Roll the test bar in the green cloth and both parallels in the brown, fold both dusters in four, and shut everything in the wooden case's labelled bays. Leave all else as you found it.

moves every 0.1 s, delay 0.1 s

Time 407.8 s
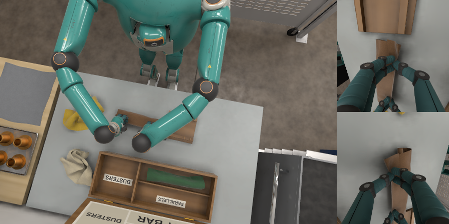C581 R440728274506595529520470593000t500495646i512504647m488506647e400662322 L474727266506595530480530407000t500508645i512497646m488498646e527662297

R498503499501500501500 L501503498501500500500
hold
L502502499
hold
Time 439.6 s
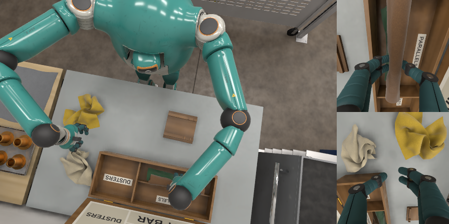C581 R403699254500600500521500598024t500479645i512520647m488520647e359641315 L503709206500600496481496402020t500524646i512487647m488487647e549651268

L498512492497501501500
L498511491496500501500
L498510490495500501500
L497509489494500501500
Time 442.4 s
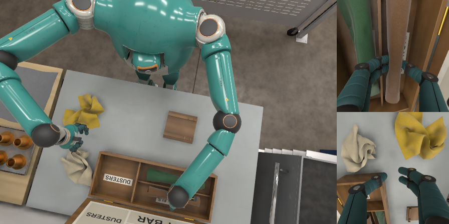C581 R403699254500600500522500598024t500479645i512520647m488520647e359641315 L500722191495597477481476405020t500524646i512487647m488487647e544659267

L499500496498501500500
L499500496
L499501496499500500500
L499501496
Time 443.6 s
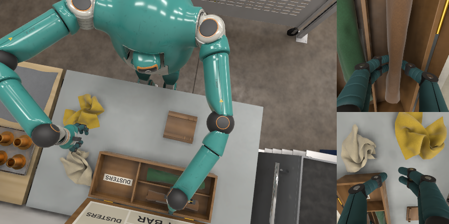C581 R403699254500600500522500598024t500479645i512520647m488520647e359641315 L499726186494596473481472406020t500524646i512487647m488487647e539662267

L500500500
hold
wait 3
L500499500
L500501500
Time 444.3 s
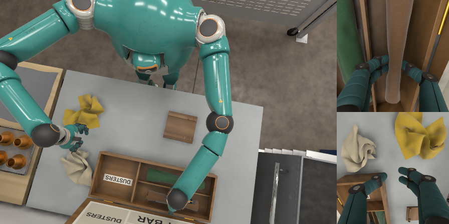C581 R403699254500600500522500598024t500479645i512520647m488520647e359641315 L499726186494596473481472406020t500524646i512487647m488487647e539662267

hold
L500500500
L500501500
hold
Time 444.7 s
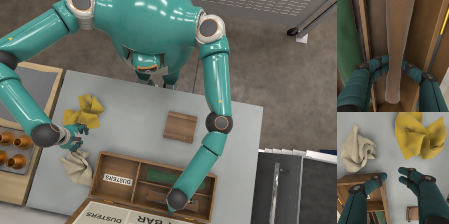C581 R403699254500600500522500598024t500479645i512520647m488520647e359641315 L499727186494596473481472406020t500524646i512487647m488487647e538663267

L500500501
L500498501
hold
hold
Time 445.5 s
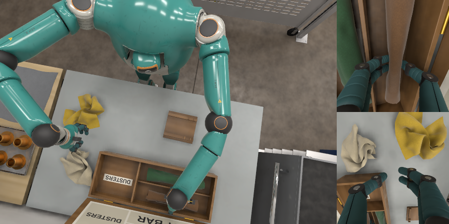C581 R403699254500600500522500598024t500479645i512520647m488520647e359641315 L499727186494596473481473406020t500524646i512487647m488487647e538663267

L500500501t500471487
Lt500476490i500516492m500516492
Lt500487496i500504497m500504497
Lt500496499i500494499m500494499
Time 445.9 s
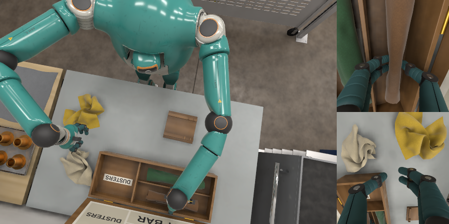C581 R403699254500600500522500598024t500479645i512520647m488520647e359641315 L499727186494596473481473406020t500524646i512487647m488487647e538663267

Lt500497500i500493500m500492500
Li500492500m500492500
Li500492500m500491500
Lt500498499i500492500m500491500
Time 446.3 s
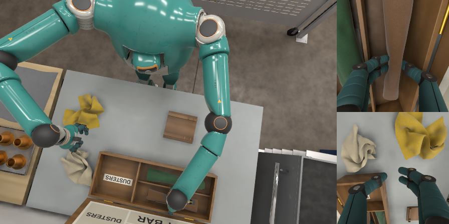C581 R403699254500600500522500598024t500479645i512520647m488520647e359641315 L499727185494596473481472406021t500523646i512484646m488484646e538663267

Lt500498499i500492501m500491501
Lt500498499i500491501m500491501
L501502503m500490502
L501501503i500491501
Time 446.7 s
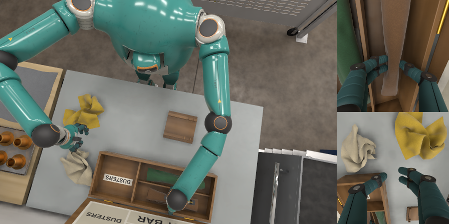C581 R403699254500600500522500598024t500479645i512520647m488520647e359641315 L499727185494596473481472406022t500521645i512482646m488482645e538663267

L501500502m500490502
L501500502i500491502
L501500503t500501500
L501499503
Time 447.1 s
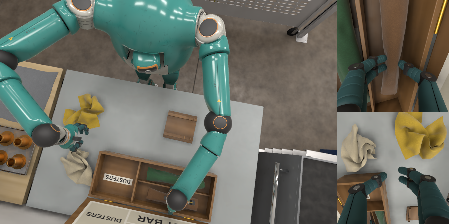C581 R403699254500600500522500598024t500479645i512520647m488520647e359641315 L499726185494596473481472406025t500520645i512479646m488479646e537662267

L501498503
Li500495501
Lt500498500i500500499m500499500
Lt500495499i500505499m500504499
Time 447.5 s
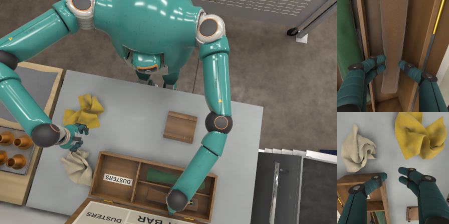C581 R403699254500600500521500598024t500479645i512520647m488520647e359641315 L499725185494596473481472406027t500521645i512477647m488477647e538662267

Lt500492497i500507498m500507498
Lt500493498i500506499
L500500500t500497499
Lm500501500
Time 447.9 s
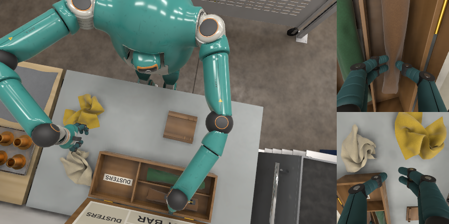C581 R403699254500600500521500598024t500479645i512520647m488520647e359641315 L499725186494596473481472406013t500514643i512483645m488483645e538662267

Lt500502501i500500501m500500501
Li500499501m500499501
Lt500502502m500499501
Lt500502501i500499500
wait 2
L500492501
L500483502
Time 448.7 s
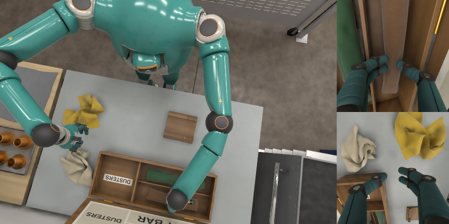C581 R403699254500600500522500598024t500479645i512520647m488520647e359641315 L499725186494596473481472406017t500517645i512483646m488483646e538662267

L501473504
L502467508501500500500t500505501i500497501m500497501
L502465513503500499500
L502468518505500499500
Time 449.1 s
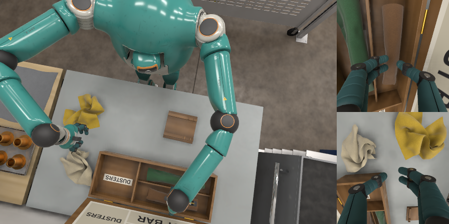C581 R403699254500600500521500598024t500479645i512520647m488520647e359641315 L500715188494596473481472406018t500518645i512482646m488482646e542656267

L501472525507500499500
L501474530508500498500i500499500
L500480532508500498500
L499486532507500499500
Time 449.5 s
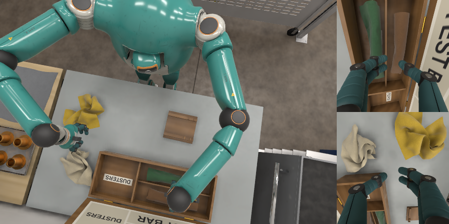C581 R403699254500600500522500598024t500479645i512520647m488520647e359641315 L500704196496598480481480404024t500521646i512480647m488480647e548649268

L499492533506499499500
L497494534505500499500
L495495535504500500500
L495496535504500500500
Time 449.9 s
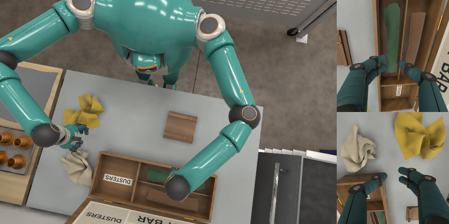C581 R403699254500600500521500598024t500479645i512520647m488520647e359641315 L500698213498599489480489403025t500521646i512480647m488480647e555645270

L494496536504500499500
L492497536504500499500
L490497537504500500500
L490498538505500500500
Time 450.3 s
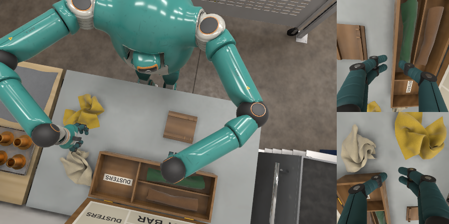C581 R403699254500600500522500598024t500479645i512520647m488520647e359641315 L498696226499600493480493402025t500521646i512480647m488480647e560644272

L491498535
L492499529503500500500
L493500522503500500500
L495500514
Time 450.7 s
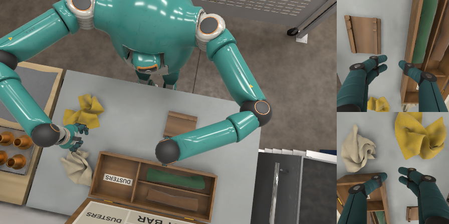C581 R403699254500600500522500598024t500479645i512520647m488520647e359641315 L493695243500600498480498402025t500521646i512480647m488480647e562643273

L497500507
hold
hold
hold
hold
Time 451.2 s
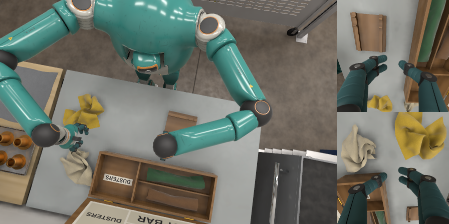C581 R403699254500600500522500598024t500479645i512520647m488520647e359641315 L492695247500600500480500402025t500521646i512480647m488480647e562643273

hold
hold
L500501500
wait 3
B499499500
B497495500
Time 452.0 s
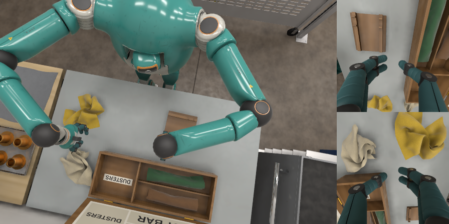C581 R403699254500600500522500598024t500479645i512520647m488520647e359641315 L492695247500600500480500402025t500521646i512480647m488480647e562643273

B494489500
B491483500
L498499501500500499500 B488478499
B486473499
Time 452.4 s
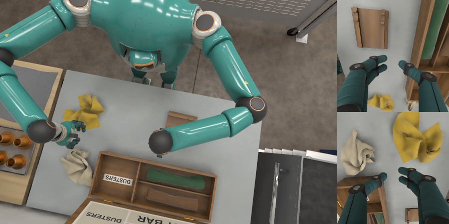C581 R399699258500600500522500598024t500479645i512520647m488520647e355641318 L488695251500600500480500402025t500521646i512480647m488480647e558643276

B484469499
B482467499
B481465499
B481464500
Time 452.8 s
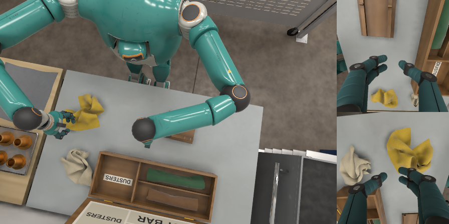C581 R386699268500600500522500598024t500479645i512520647m488520647e344641328 L475695260500600500480500402025t500521646i512480647m488480647e546643285

B481464500
B481465499
B482467499
L500500500 B484470499
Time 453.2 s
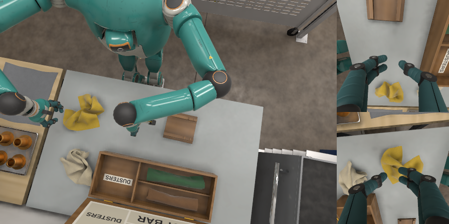C581 R372699280500600500522500598024t500479645i512520647m488520647e330641339 L461695272501600500480500402025t500521646i512480647m488480647e532643296

B486474499
B488478499
B490483500
B493488500
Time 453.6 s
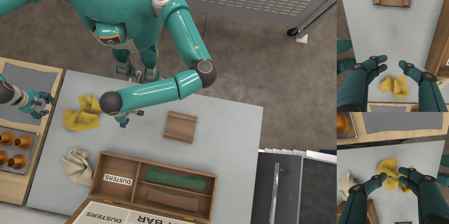C581 R363699288500600500522500597024t500479645i512520647m488520647e320641348 L451695280501600500480500402025t500521646i512480647m488480647e522643304

B497494500
hold
hold
hold
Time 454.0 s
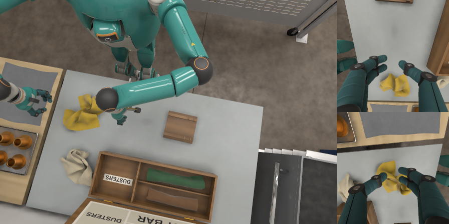C581 R361699289500600500522500597024t500479645i512520647m488520647e317641350 L450695281501600500480500402025t500521646i512480647m488480647e519643306

hold
hold
hold
hold
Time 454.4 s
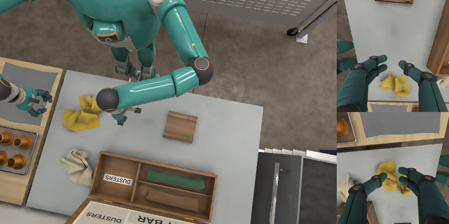C581 R361699289500600500522500597024t500479645i512520647m488520647e317641350 L450695281500600500480500402025t500521646i512480647m488480647e519643306

R501500500500497500500 L495500499500499500500
R501501500500493500500 L489501499500498500500
R501502499500488500500 L482502499500497500500
R501503498500485500500 L478503498500496500500
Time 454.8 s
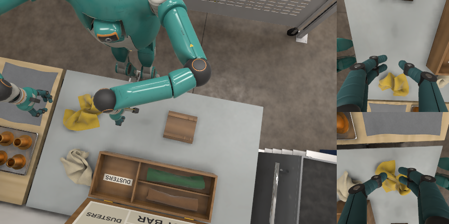C581 R361699289500600500515500599024t500479645i512520647m488520647e317641350 L447696281500600500482500402025t500521646i512480647m488480647e517643306

R501504498500484500500 L477503498500496500500
R502504499500484500500 L478504498499495500500
R502504499500484500500 L478505498499495500500
R502505498500484500500 L478506498500496501500
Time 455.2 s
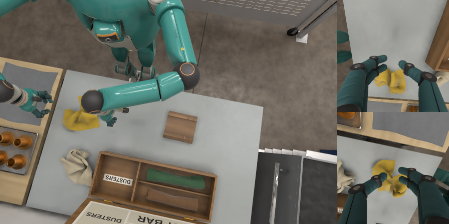C581 R362700289500600500491500600024t500479645i512520647m488520647e317643349 L437697280501600500488500401025t500521646i512480647m488480647e508644303

R502506498500484500500 L479506497500496501500
R502506498500484499500 L480506497500496500500
R502506499500484499500 L480507498500495500500
R502507499500484500500e501501499 L480508498499495500500
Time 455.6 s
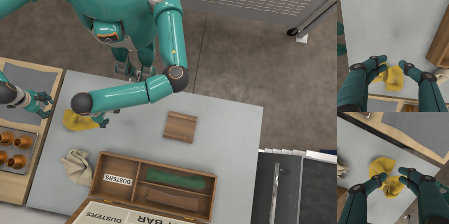C581 R363703288500600500471500596024t500479645i512520647m488520647e318645348 L429699279500600501494501400025t500521646i512480647m488480647e500646301

R503507499499484500500e502500498 L482508498499496500500
R503507499499484500500e501506498 L483508498500496500500
R502507499500486500500e500522497 L483508498500496501500
R501504499500491500500e500522498 L484508498500496501500
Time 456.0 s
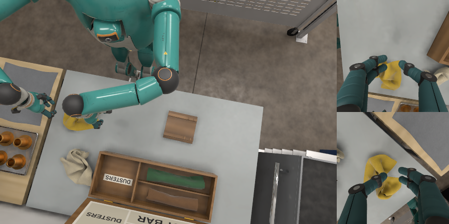C581 R364706287500600500446500584024t500479645i512520647m488520647e318646348 L420703278500600500501500400025t500521646i512480647m488480647e491647300

Re500510499 L490505498
L497501499499499500500
hold
hold
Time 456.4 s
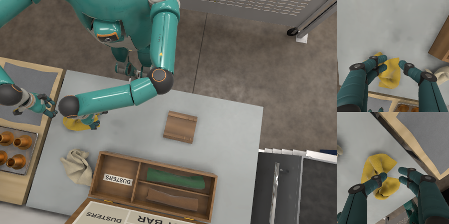C581 R364707287500600500442500581024t500479645i512520647m488520647e318652347 L416705278500600500504500400025t500521646i512480647m488480647e487649300

hold
hold
R500500500500504500500 L499501500
R500501500500508500500 L498501500
R501501500500513500500 L496502500500499500500
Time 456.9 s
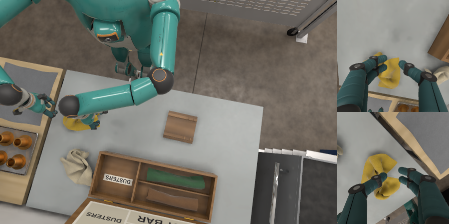C581 R364707287500600500444500583024t500479645i512520647m488520647e318652347 L416705278500600500504500400025t500521646i512480647m488480647e487649300

R501501500500516500500 L495503500
R501501499500518500500 L495503499500499500500
R501502499500518500500 L495502499500499500500
R502502500500518500500 L495503500500499500500
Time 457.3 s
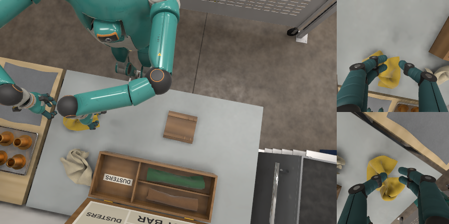C581 R364707287500600500463500593024t500479645i512520647m488520647e318652347 L414706278500600500506500400025t500521646i512480647m488480647e485649300

R502502500500518500500 L495503500500499500500
R501503500500518500500 L495503499500498500500
R501503499500518500500 L495503499
R501503500501518500500 L495503500500499500500
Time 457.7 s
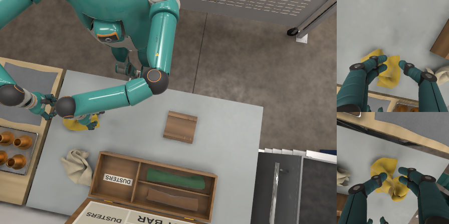C581 R365708287500600500486500599024t500479645i512520647m488520647e319653347 L412707278500600500507500400025t500521646i512480647m488480647e483650301

R501503500501518500500 L496504500
R501503500500517500500e501498500 L496504499500499500500
R501503500500517500500 L496504499
R501502500500518500500 L495503500500499500500
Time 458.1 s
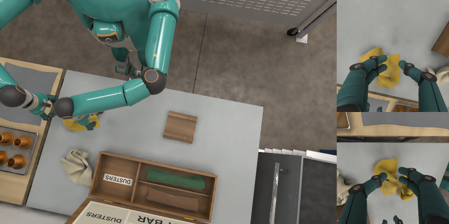C581 R365710287500600500516500599024t500479645i512520647m488520647e319653346 L410709277500600500509500400025t500521646i512480647m488480647e481651301

R502505500500518500500 L496505500
R502504499500518500500 L496504499500498500500
R501503500500518500500 L496504499
R501503500500517500500 L496504499500499500500
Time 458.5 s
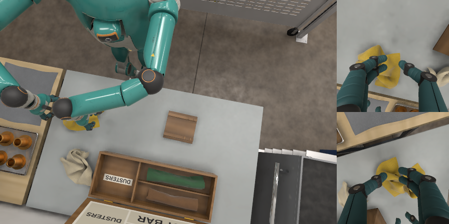C581 R366711287500600500542500591024t500479645i512520647m488520647e320654346 L408711277500600500511500401025t500521646i512480647m488480647e479652301

R501503500500517500500 L496504500500499500500
R501503499500518500500 L496503500
R501503499500518500500 L496503499500499500500
R501503500500518500500 L497503499
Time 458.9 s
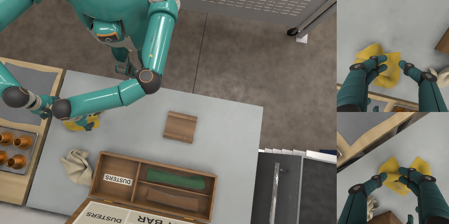C581 R366712287500600500565500576024t500479645i512520647m488520647e320655346 L407712277500600500512500401025t500521646i512480647m488480647e477653301

R501503500500518500500e500498499 L497504500500498500500
R501503500500518500500 L496504500
R501504500500517500500 L496504499500499500500
R501504500500518500500 L496503499500499500500
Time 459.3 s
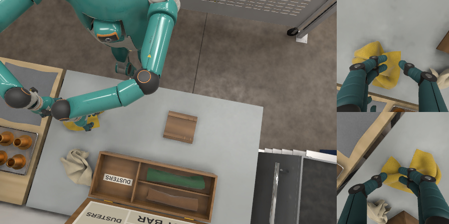C581 R367713286500600500581500559024t500479645i512520647m488520647e320655345 L405714277500600501515501401025t500521646i512480647m488480647e475654302

R502505500500518500500 L497505500
R501506499500518500500 L497506499500499500500
R501506499500518500500 L497506499500498500500
R501507500500518500500 L496507500
